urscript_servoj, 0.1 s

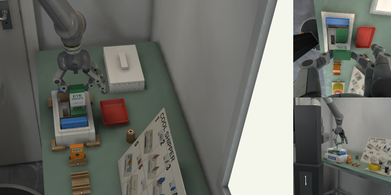R joints -29 25 -55 137 29 38 -36, 401 -131 196, 2 0 -100, 86 -51 2, 49, tips 0 -38 175, 30 95 176, 0 34 178, -30 94 176. Torso joints 873. Base. Camera -331 -1225 1394, 51 51 -69, 74 -67 4
servoj([-0.5048, 0.4295, -0.9531, 2.3886, 0.5090, 0.6713, -0.6262])
rq_move(173)
set_thumb([0.000, -0.038, 0.175])
set_index([0.030, 0.095, 0.176])
set_middle([0.000, 0.034, 0.178])
set_ring([-0.030, 0.094, 0.176])
set_torso([0.873])
set_base([0.000, 0.000, 0.0000])

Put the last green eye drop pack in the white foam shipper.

servoj([-0.5031, 0.4335, -0.9514, 2.3908, 0.5138, 0.6637, -0.6263])
rq_move(198)
set_thumb([0.000, -0.029, 0.174])
set_index([0.030, 0.094, 0.177])
set_middle([0.000, 0.023, 0.175])
set_ring([-0.030, 0.094, 0.177])
set_base([0.000, 0.000, -0.0002])
